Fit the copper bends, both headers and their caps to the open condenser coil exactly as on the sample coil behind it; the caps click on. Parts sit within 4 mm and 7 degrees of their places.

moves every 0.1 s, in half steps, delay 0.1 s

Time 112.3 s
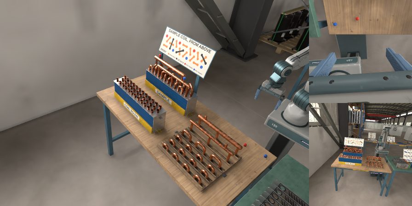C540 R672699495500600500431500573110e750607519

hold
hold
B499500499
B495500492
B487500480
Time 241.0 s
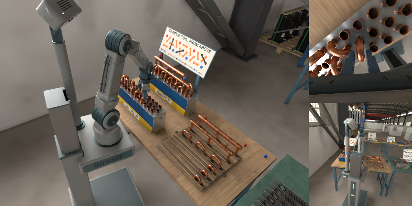C540 R497730537500600500514500401024e466610482

R511446484
R522446466500504500500
R541472439500510500500
R554504418500516500500
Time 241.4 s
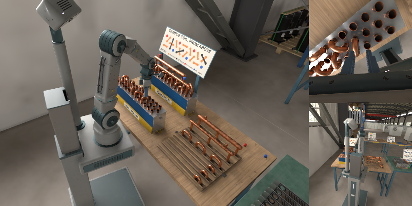C540 R500720533500600500512500401024e461608475

R560522407500520500500
R561528404500524500500
R561528404500526500500
R563528403498526501500
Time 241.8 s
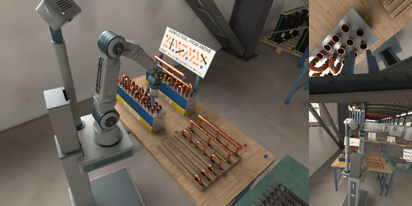C540 R512724514500600501497501400024e461608471

R563528403498526501500
R563528403499526498500
R563528403499528498500
R563528403499528498500
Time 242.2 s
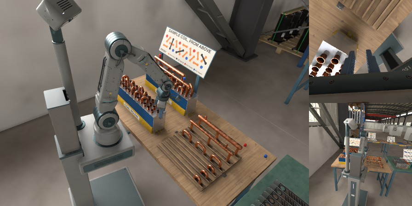C540 R525730494500600500479500402024e467608470

R563528405500526500500
R563528403500526500500
R563526403497526499500
R563528403497526499500
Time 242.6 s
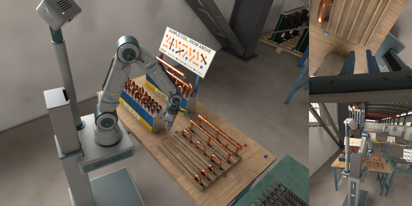C540 R538736474499600501460500408024e478611468

R563528405499526498500
R563528403500526500500
R563526403500526500500
R563528403499526498500
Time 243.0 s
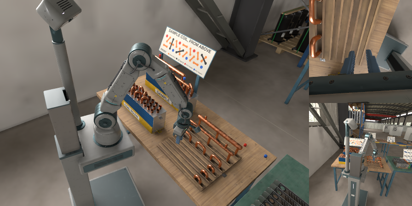C540 R551742454499600500444500417024e492616464

R563528405499526498500
R563528405499526498500
R563528403500526500500
R562532406500524500500
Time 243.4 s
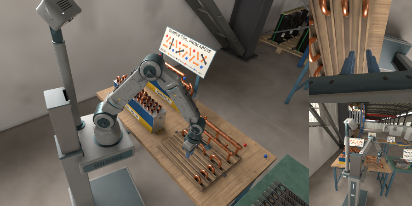C540 R564747434500600500430500429024e505625457

R558544412499520498500
R546558430499512498500
R527572458499506498500
R513572484
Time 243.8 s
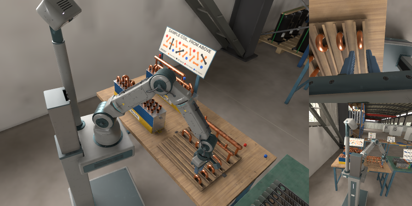C540 R575757418500600501422500438024e517636448

R504554498
R501532502
hold
R498504501
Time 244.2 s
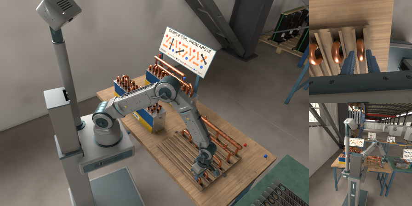C540 R576767417500600500421500438024e523644445

hold
hold
R500500500500500500476
hold
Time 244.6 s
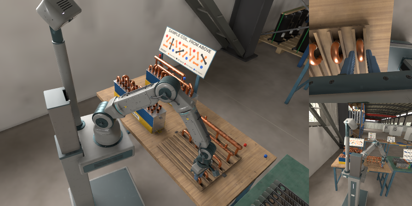C540 R575768417500600500421500438024e523644445

hold
hold
R500494500
R500478500
R497456503
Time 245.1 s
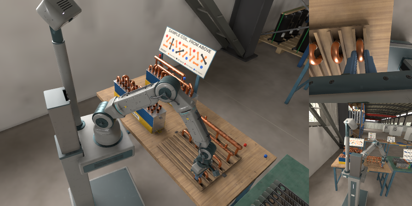C540 R575767417500600500421500438015e523644445

R492430517500496500500
R480420535500488500500
R467432560499476503500
R457454573499466503500
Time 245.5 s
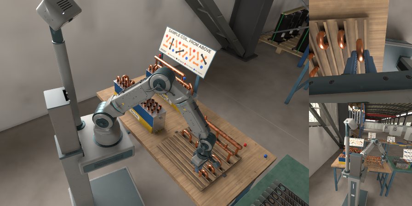C540 R573753421501600500425501434015e516636449

R457470577501462502500
R459474572502460499500
R460474569500460500500
R459474572501460502500
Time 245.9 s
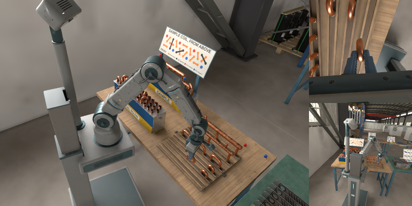C540 R564747437501600500445500416015e507626455

R459474572501462502500
R460476569501462502500
R460476569500460500500
R461476571500460500500
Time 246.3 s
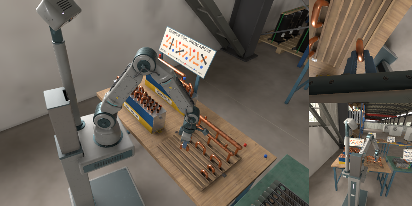C540 R556741451500600500470500404015e497619460

R461474571500460500500
R460474569501460502500
R460474569501460502500
R461474571503462501500
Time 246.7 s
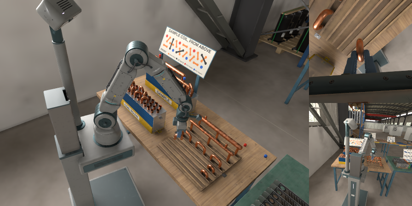C540 R548736466500600500499500400015e488615464

R460476569500462500500
R460476569500460500500
R459474572501460502500
R461474571501460502500
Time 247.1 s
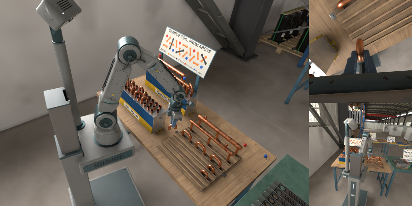C540 R540731480500600500527500404015e479611466

R462474569500460500500
R460476569500460500500
R461476571503462501500
R461476571503462501500
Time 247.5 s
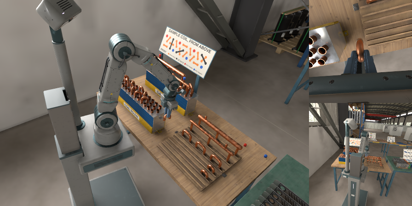C540 R532726495500600499553499415015e472609468

R461476571500460500500
R461476571500460500500
R461478571501460502500
R461480571501460502500
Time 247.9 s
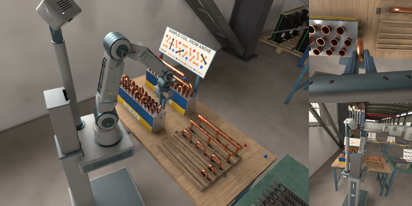C540 R523721510500600500574500433015e467608470

R459480572500460500500
R458480575500464500500
R455484578500470500500
R460498574500478500500
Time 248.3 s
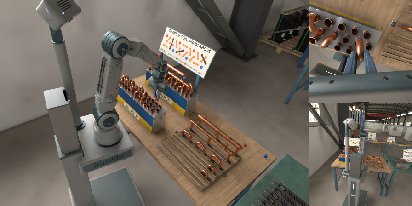C540 R515717525500600499589500455015e465608472

R469526555501486502500
R483542531
R494542511
R499528503
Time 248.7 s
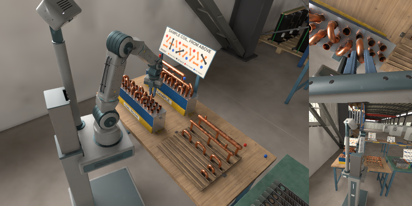C540 R509722535499600499593500463015e469610477

hold
hold
hold
R499506498
R501514497
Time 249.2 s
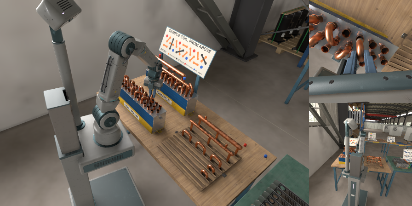C540 R509725535499600500593500463015e471610478

R501522497
R499524498
R500522500
R500518500499500498500
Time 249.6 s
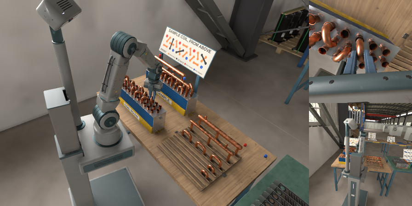C540 R509729534499600500593501463015e473611480

hold
hold
hold
R500500500
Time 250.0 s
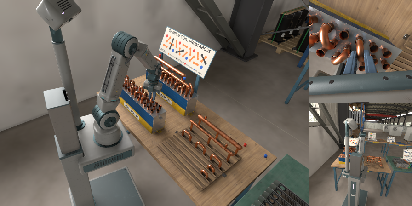C540 R509730534500600500593500463015e474612481

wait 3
R500500500500500500510
R500500500500500500509
hold
hold
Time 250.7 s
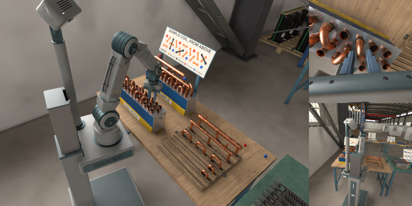C540 R509730535500600500593500463024e474612481

R500494500
R500480500
R504462494
R511446484500502500500
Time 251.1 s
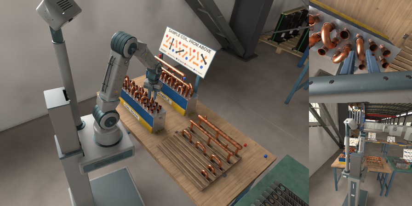C540 R509728535500600500593500463024e473611480

R521446469500508500500
R538472447500520500500
R550502428500530500500
R553520425501536502500
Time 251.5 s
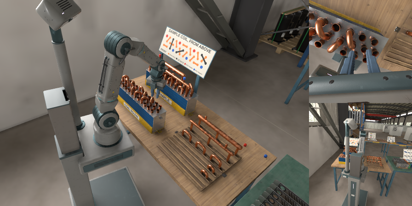C540 R515720526500600500589500454024e467609474

R549522431500538500500
R545522433500540500500
R546522434499540498500
R548522434500540500500
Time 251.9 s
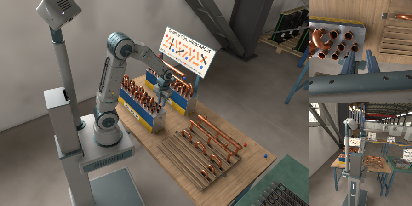C540 R525724512500600500573500432024e470609472

R548522434500540500500
R547522432500540500500
R547520432497540499500
R548520434497540499500
